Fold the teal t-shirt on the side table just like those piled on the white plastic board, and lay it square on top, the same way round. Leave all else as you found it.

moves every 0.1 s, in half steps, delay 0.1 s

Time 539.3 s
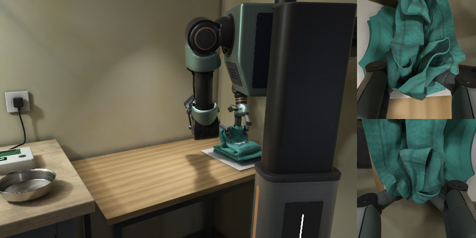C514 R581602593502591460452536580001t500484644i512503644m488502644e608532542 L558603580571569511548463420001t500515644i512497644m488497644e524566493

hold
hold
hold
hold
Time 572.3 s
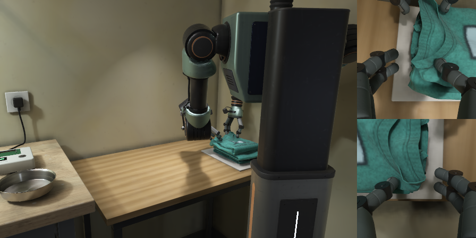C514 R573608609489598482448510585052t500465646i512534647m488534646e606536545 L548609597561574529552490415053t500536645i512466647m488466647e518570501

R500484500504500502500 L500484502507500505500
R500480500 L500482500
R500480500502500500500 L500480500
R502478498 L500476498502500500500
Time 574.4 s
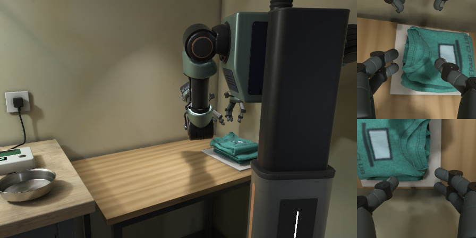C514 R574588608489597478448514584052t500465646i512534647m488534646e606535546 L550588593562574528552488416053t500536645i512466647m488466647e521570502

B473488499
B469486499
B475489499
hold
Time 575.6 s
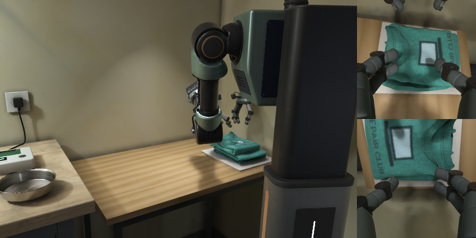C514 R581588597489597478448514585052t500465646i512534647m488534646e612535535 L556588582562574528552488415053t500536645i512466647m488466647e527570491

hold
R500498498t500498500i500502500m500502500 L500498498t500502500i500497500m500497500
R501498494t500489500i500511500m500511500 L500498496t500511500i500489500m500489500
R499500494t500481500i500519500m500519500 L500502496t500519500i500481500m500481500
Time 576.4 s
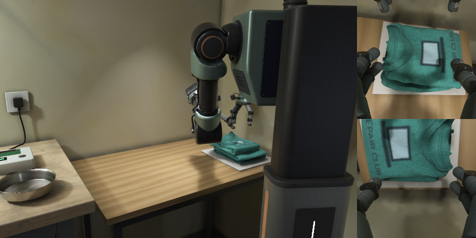C514 R580589598489597478448513585111t500435646i512564647m488561647e612535535 L556589583562573528552489415111t500565646i512435647m488438647e527570491

R498502498502500502500t500495500m500509499 Lt500507499
R498502498t500497500m500504500 L500504498
R498504498502500502500t500499500 L498504500502500500500t500502499
R498504498 L498506502
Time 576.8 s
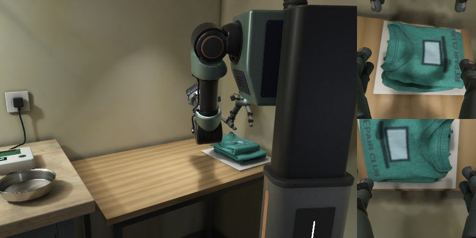C514 R580590598488597479448512585126t500426645i512573646m488573647e612536534 L556591583561574529552490415126t500574645i512428647m488427646e527570490

R498504498502500502500 L498504502
R498504498 L500504500502500502500
R498504498502500502500 L500504500
R498504498502500502500 L500504500
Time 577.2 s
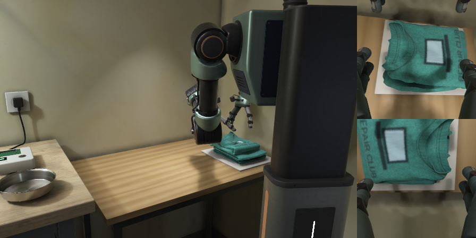C514 R579592598486597480448511585126t500426645i512573646m488572647e612536534 L555592584560574529552491415126t500574645i512428647m488427646e527570490

R498504498502500502500 L498504502502500500500
R498504498502500502500 L498504502
R498504498 L500506500502500500500
R498506498502500502500 L500506500502500502500
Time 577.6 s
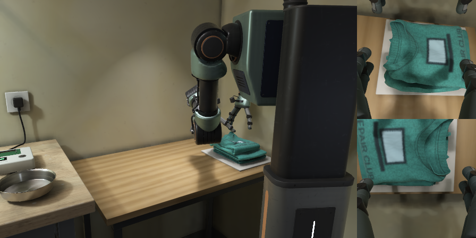C514 R578593598485597480448509585126t500426645i512573646m488572647e612537534 L555593585560574530552492415126t500574645i512428647m488427646e526570490

R498506500502500502500 L500506500
R498506498502500502500 L498506502
R498504498502500502500 L498506502502500500500
R496506498502500502500 L498506502
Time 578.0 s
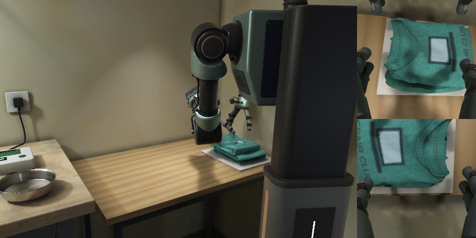C514 R578595598484597481448508585126t500426645i512573646m488572647e612537533 L554595585560574530552493415126t500574645i512428647m488427646e526570490

R496506500502500502500 L500506500502500502500
R498512498 L500512500502500502500
R500516496 L500518498
R502522496 L500522496
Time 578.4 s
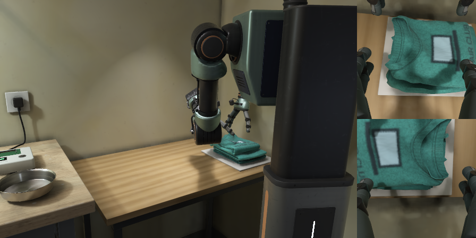C514 R577597599483597482448506585126t500426645i512573646m488572647e612538533 L554598586559574531552494415126t500574645i512428647m488427646e526570489

R502522496 L500522496
R502524496 L502524498
R501524494 L502526498
R500526496 L502526498
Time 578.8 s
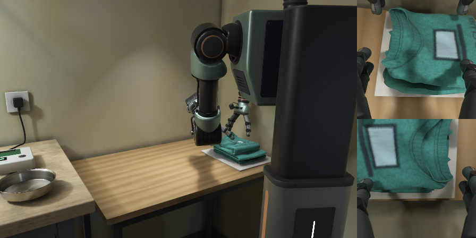C514 R577603598483597482448507585126t500426645i512573646m488572647e613537534 L554603586559574531552494415126t500574645i512428647m488427646e526571488

R500524496 L500526496
R502522496 L500524498
R502522496 L500522496
R502522496 L502522496
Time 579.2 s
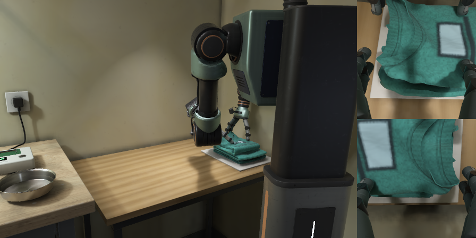C514 R577608598483597482448507585126t500426645i512573646m488572647e613536535 L554609585559574531552494415126t500574645i512428647m488427646e526571488

R501518494 L502518496
R503510492 L502512496
R505502493 L503502494
R507498491 L505498493
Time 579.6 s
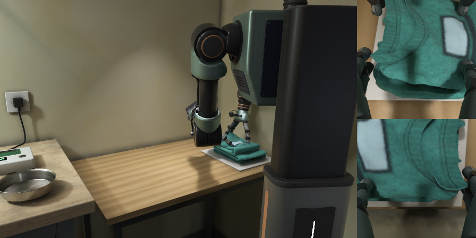C514 R577611598483597482448507585126t500426645i512573646m488572647e614535535 L554612585559574531552494415126t500574645i512428647m488427646e526571487

R507498489 L507498493
R509498489 L507498493
R507498489 L507498493
R507498489 L507498493
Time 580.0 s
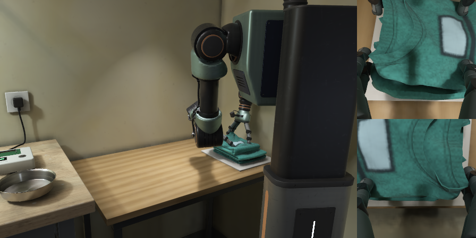C514 R579611597483597482448506585126t500426645i512573646m488572647e614539533 L556612584559574531552494415126t500574645i512428647m488427646e527571486

R505498491 L507498493
hold
hold
hold
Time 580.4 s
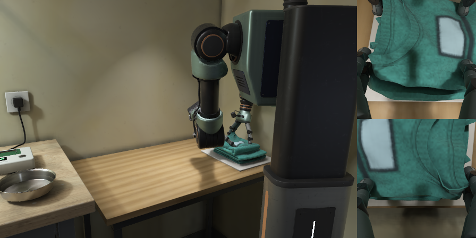C514 R579611596483597482448507585126t500426645i512573646m488572647e614542531 L556612583559574531552494415126t500573645i512428647m488427646e528572485

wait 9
Lt500499500
hold
hold
hold
R498484502t500508501i500492501m500493500 L498486504t500492500i500508500m500508500
R495470507t500512500i500487500m500488500 L493472507t500488500i500512500m500512500
R493462511502500502500t500511500i500488500m500489500 L491464509t500488500i500512500m500512500
R493464511t500508499i500490499m500490499 L493464509502500500500t500492500i500511500m500511500
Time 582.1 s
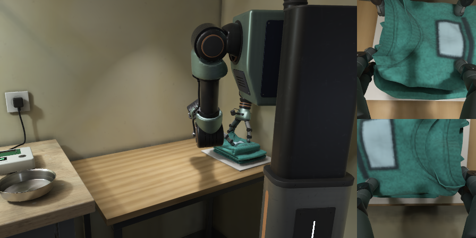C514 R578607597482597482448506585107t500437646i512561647m488562647e614540532 L555607584559574531552494415106t500562646i512439647m488438647e527571487

R495466507504500502500t500506500i500489500m500490500 L495468507504500502500t500494500i500511500m500512500
R495468507t500505500i500488500m500489500 L495470506504500504500t500495500i500511500m500512500
R495470506506500503500t500506500i500488500m500488500 L495472506504500504500t500495500i500511500m500512500
R495472506506500503500t500507500i500488500m500489500 L495472507504500502500t500493500i500512500m500512500
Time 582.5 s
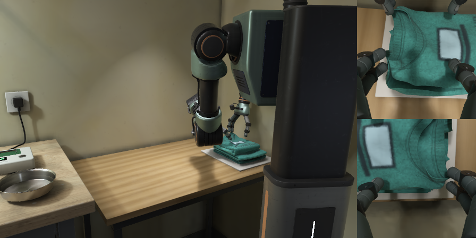C514 R577601600481597485448503585087t500444646i512548647m488549647e613539532 L554601586557575533552498415086t500555646i512452647m488452647e527571488

R495478506504500502500t500508500i500488500m500489500 L495476507504500502500t500492500i500512500m500512500
R495480507504500502500t500508500i500488500m500488500 L495478507504500504500t500491500i500512500m500512500
R495482509506500503500t500509500i500488500m500488500 L497482508504500504500t500491500i500512500m500512500
R495484511506500503500t500509500i500488500m500488500 L497484510504500504500t500491500i500512500m500512500
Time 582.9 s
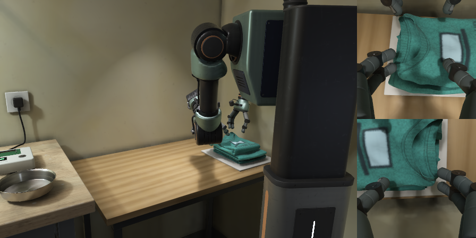C514 R576597602479597488448499585064t500454646i512534647m488535647e612539532 L553597588555576535553501415062t500545646i512466647m488466647e527570490

R493486511506500503500t500509500i500489500m500488500 L495486509504500504500t500491500i500511500m500511500
R493488511506500505500t500511500i500495500m500494500 L493488509506500505500t500489500i500506500m500506500
R493490509506500505500t500512500i500496500m500495500 L493490511506500505500t500488500i500504500m500504500
R495492509506500503500t500512500m500497500 L495490511504500504500t500488500
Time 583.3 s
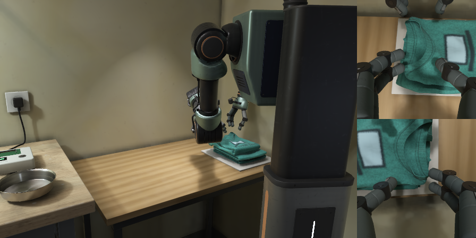C514 R574595605477597492448495585042t500466646i512525647m488525647e612538533 L551595591553576537552505415040t500533646i512475647m488476647e527569492

R495492509504500502500t500505499i500494499m500494499 L495492509504500504500t500494499i500506499m500506499
R495494511504500502500t500516495i500486496m500486496 L495492509504500504500t500485495i500514496m500513496
R495494509504500502500t500504499i500498499m500498499 L495494509t500497500i500499500m500499500
R495494507504500502500t500511497i500495498m500495498 L495494509504500502500i500496501
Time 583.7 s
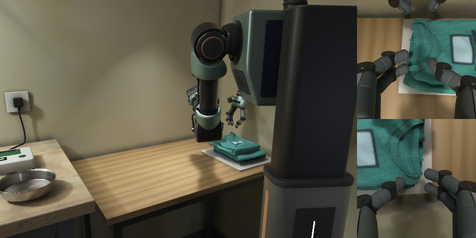C514 R573594607475597494448492585021t500478644i512516645m488516645e612536534 L550594593551577539552508415020t500521644i512484645m488484645e527569493

R495494506504500502500t500496502i500507502m500507502 L495494506504500502500m500493502
R495496506i500506502 L495494506
R495496506504500500500 L497496506502500502500
R498496504 L498496504502500502500i500499500
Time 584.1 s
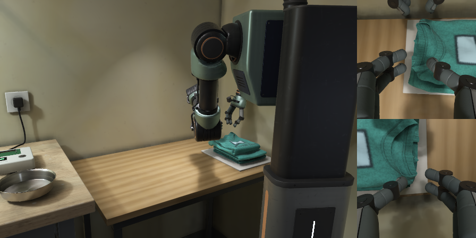C514 R571593609474597496448490585027t500477645i512521646m488521646e612535535 L549593595550577540552510415029t500524646i512478647m488477647e526568494

R498496502502500502500 L498496502502500502500
R500496502 L498496502
hold
R500498498
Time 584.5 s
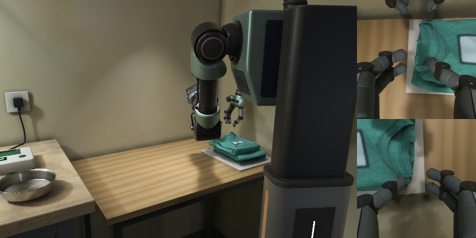C514 R571593610473596497448488585029t500476645i512523647m488522647e612533536 L549593596549577541552512415029t500524646i512477647m488477647e526568495

hold
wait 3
B499500500
B493496500
B481490500
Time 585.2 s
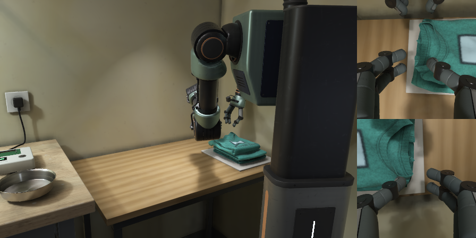C514 R571593610473596497448488585029t500476645i512523647m488522647e613533536 L549593596549577541552512415029t500524646i512477647m488477647e526568494

R505494493502500500500 B467484500
L507492491502500502500 B455478500
B447474499
B445473499
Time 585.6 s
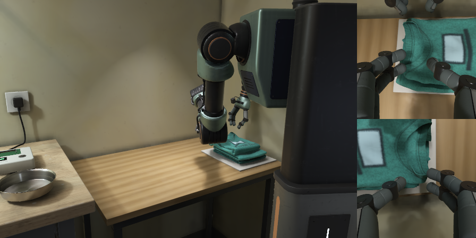C514 R577594600474596497448488585029t500476645i512523647m488522647e619534524 L555594585549577540552511415029t500524646i512477647m488477647e533568483

B447474499
R500502502 B454477500
B462481500
L498500502 B474487500
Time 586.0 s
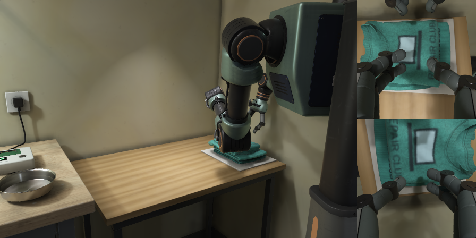C514 R591593578473596498448487585029t500476645i512523647m488522647e632533504 L569593564549577541552512415029t500524646i512477647m488477647e546568463

B488494500
hold
hold
hold
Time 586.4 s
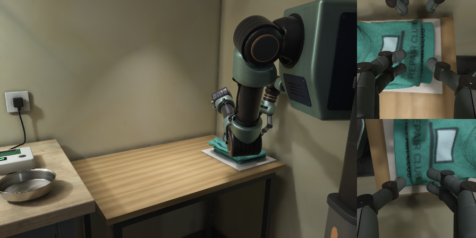C514 R595593571473596498448487585029t500476645i512523647m488522647e636533498 L573593557548577541552512415029t500524646i512477647m488477647e550568457

hold
hold
hold
hold
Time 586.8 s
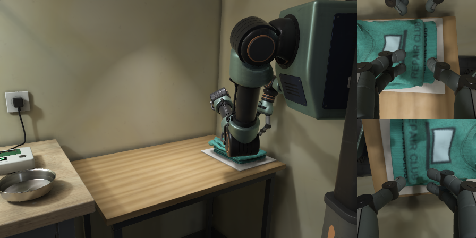C514 R594593572473596498448488585029t500476645i512523647m488522647e636533497 L572593557549577541552512415029t500524646i512477647m488477647e550568457

hold
hold
hold
R503502494 L502502496502500502500
